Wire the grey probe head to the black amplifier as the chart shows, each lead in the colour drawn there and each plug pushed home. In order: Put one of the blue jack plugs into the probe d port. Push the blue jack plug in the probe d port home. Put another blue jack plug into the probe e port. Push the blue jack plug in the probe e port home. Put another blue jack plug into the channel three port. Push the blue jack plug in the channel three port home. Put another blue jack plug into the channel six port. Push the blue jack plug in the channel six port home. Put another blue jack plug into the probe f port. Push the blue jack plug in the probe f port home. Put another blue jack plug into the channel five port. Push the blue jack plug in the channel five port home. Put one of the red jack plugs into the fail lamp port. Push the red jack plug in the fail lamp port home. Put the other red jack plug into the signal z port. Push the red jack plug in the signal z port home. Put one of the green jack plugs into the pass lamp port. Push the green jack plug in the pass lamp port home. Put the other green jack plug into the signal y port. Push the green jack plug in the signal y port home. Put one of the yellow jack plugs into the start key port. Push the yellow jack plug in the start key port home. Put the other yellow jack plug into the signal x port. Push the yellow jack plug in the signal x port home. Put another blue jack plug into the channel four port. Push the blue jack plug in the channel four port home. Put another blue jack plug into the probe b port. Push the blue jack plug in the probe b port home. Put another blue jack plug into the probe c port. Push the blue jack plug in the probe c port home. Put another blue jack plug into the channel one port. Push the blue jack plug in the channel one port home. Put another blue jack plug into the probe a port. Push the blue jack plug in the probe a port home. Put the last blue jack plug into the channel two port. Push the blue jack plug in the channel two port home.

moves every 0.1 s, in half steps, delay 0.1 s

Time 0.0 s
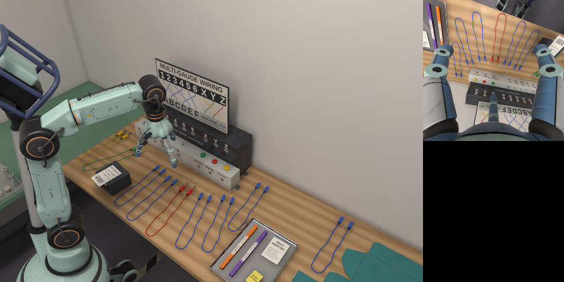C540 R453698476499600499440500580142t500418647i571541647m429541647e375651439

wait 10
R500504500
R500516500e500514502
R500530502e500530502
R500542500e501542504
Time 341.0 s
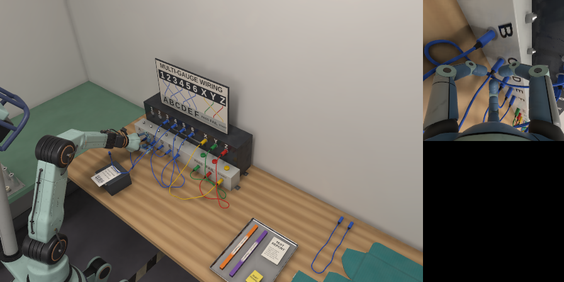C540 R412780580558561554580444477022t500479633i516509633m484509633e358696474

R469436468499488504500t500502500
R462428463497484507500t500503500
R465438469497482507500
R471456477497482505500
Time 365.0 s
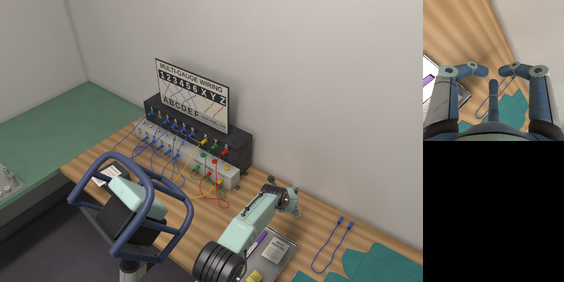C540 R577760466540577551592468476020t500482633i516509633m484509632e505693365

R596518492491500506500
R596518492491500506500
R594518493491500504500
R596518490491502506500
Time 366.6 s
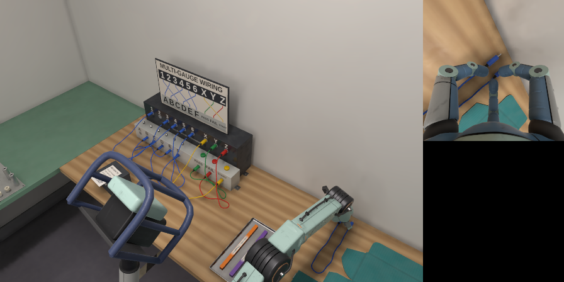C540 R623782467531587539595475480020t500482633i516509633m484509632e538725386

R521544520500502500500
R511536512
R503530505
R502522502
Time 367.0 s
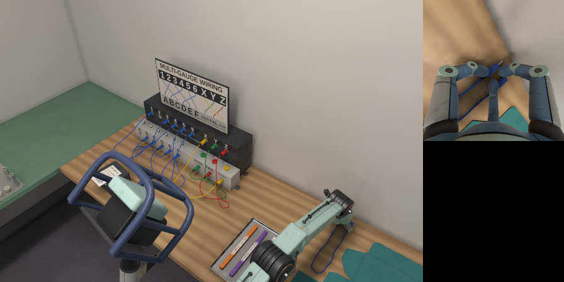C540 R626791470531587538595475479020t500482633i516509633m484509632e541732388

R502518500t500506500i496497500m504498500
R500512500
R500504500t500505500i495497500m504498500
Rt500500499i499500500m500499500
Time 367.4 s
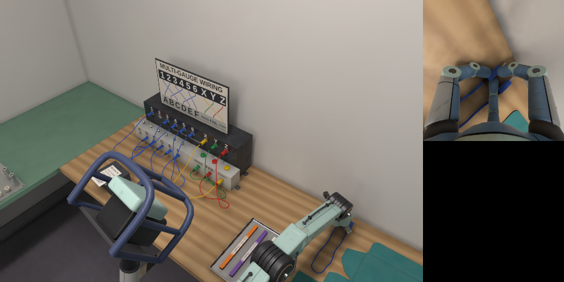C540 R626793470532587539595475479014t500486633i513508633m487508633e541732388

R500506500t500502497i496498497m504497497
R500508500t500503497i496498497m505497496
R500508498
R500508498i497498499m504497497
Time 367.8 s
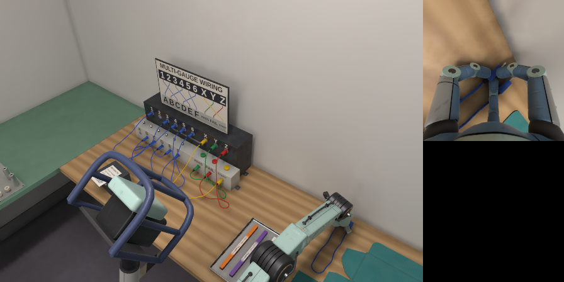C540 R626793470532587539594475479012t500486632i512507631m488508632e541732388

Ri498499500
hold
Ri499499501
R500504500m503496497
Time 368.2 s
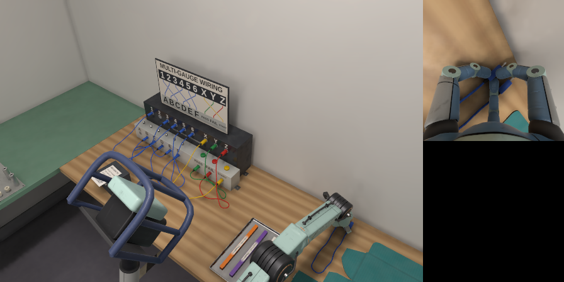C540 R626793470532586539594475479012t500486632i512506630m488508632e541732388

R500492500
R500478498i499500501
R497466496t500504498m504495497
R495462495502498498500t500504497i498499499m505494496
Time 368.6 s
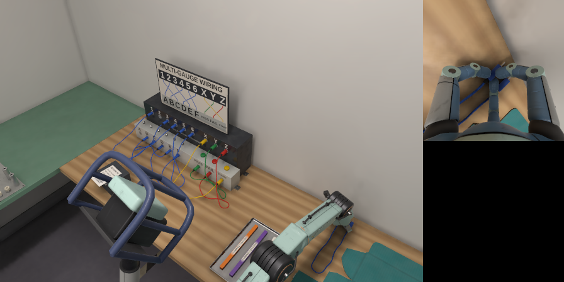C540 R626789470531587539595475479011t500486632i511506631m488508632e541731388

R489458488505496495500t500505497
R484444481509494494500i497498499m506493495
R475426470511492492500t500506496m507493494
R470414465512490491500
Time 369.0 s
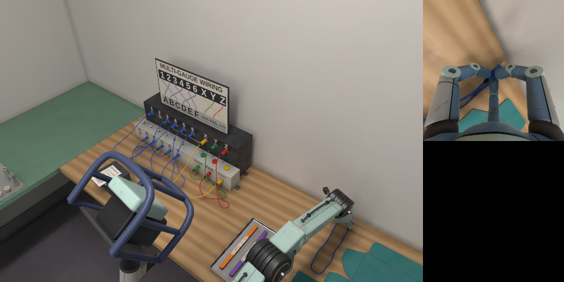C540 R623777466534583545594472481010t500486632i510505630m488508632e535719382

R468408462514490491500t500507495m507492493
R469408461514490491500
R469406461514488491500
R469406461514488491500m508491493
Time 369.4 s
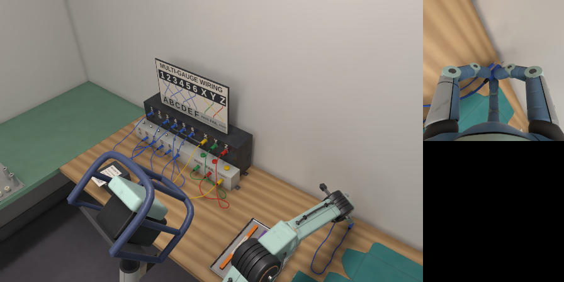C540 R616757458535574557593467485010t500486632i509505630m488508632e524704371

R468406464514490491500m507491493
R468410464514490491500
R470408463515488493500i500500501
R470408463515488493500
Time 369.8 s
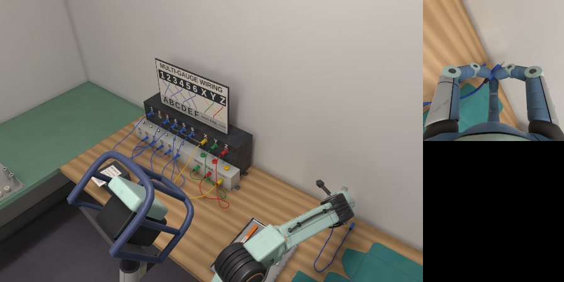C540 R609736450535564568592462489010t500486632i509505630m488508632e513695361

R470410463515490493500t500508494i499499500m508490491
R468410464515490493500i500500501m507490492
R470408465517490492500
R470406465517492492500m508490491
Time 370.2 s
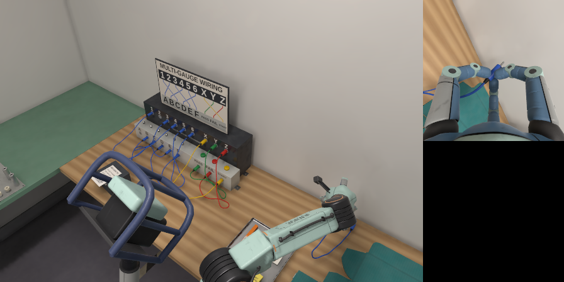C540 R602715443533554578590458491010t500486632i509505631m488508632e504690355

R471406467517492494500t500509493i499499500m509489490
R471408469515492495500t500508494i500500501m508489491
R473406469515494495500t500509493i499499500m509489490
R471404469517494494500t500510493i498498500m510488489
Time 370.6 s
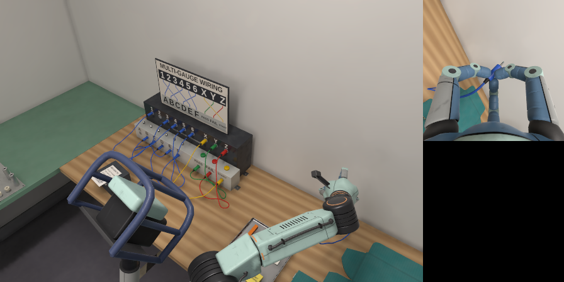C540 R596694436531542585589455490010t500486632i509505631m488508632e497688351

R471404469517496494500i500499501m509488490
R472406471517496494500i499499500m510488489
R472406473517496492500i498498499m511487488
R474404473517498494500t500510492
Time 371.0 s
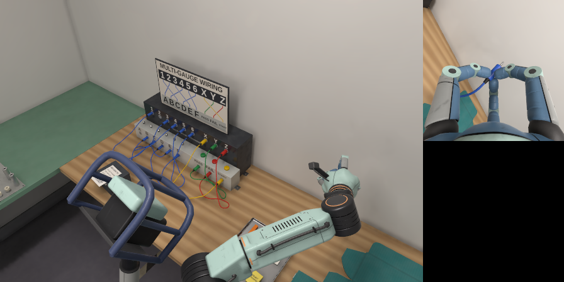C540 R590673429530530591587452487010t500486633i509505631m488507632e493687350

R474404473515500495500i499499500
R474404473515500495500
R474404475517498494500
R474404475517500494500
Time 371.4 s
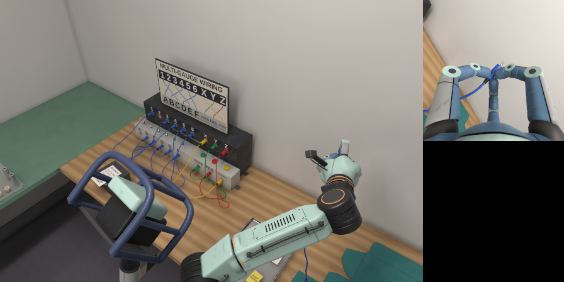C540 R584651423531518593585451481010t500486633i509505631m488507632e493687351

R475406477517500494500
R475410477517500494500
R481424479515500495500
R487446486511500496500
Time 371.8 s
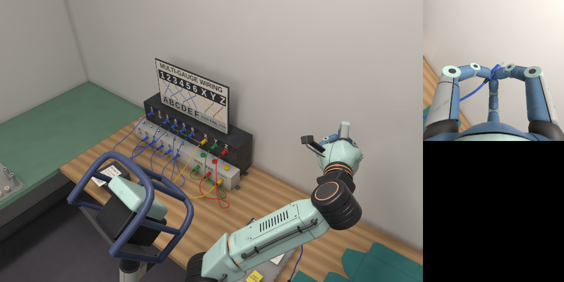C540 R579632418532506595583450475010t500486633i509505631m488507632e496687351

R493470495i500499501m510487488
Rt499509493i501500501m509489490
R502500500t500507494m507491492
Rm508491492
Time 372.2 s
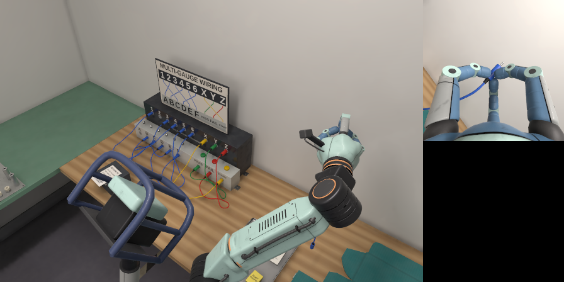C540 R578628417532503595583450474010t500486632i509505631m488507632e497687350

Rt500509493
Ri501500501
hold
hold
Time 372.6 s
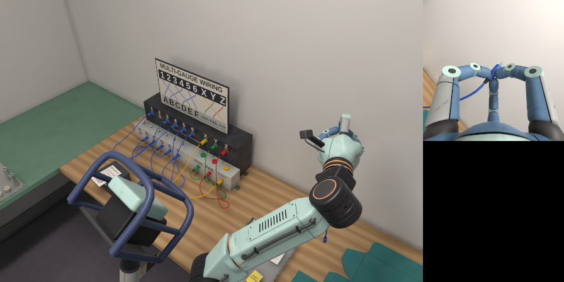C540 R578628417532503595583450474010t500486632i510505631m488507632e497687350

B500501500
B500503500
B499505500
B499507500
